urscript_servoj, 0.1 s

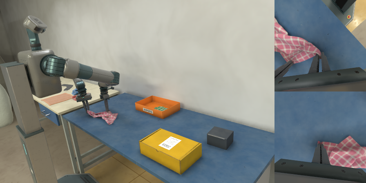R joints 67 2 -102 75 70 -73 -83, 557 91 15, 0 0 -100, -31 -95 0, 3. L joints 75 35 -123 127 47 -68 -22, 400 165 37, 9 -1 -100, -79 61 -7, 10. Torso joints 822. Base. Camera -361 -1502 751, 60 74 -31, 75 -66 -11
servoj([1.1708, 0.0266, -1.7755, 1.3143, 1.2193, -1.2720, -1.4414]) # right
rq_move(250) # right
servoj([1.3157, 0.6155, -2.1501, 2.2202, 0.8222, -1.1820, -0.3856]) # left
rq_move(235) # left
set_torso([0.822])
set_base([0.000, 0.000, 0.0000])

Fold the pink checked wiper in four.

servoj([1.2223, 0.0258, -1.7647, 1.2749, 1.2697, -1.2855, -1.5123]) # right
rq_move(252) # right
servoj([1.3487, 0.5872, -2.0863, 2.1721, 0.9441, -1.1926, -0.3329]) # left
rq_move(245) # left
set_base([0.000, 0.000, 0.0001])
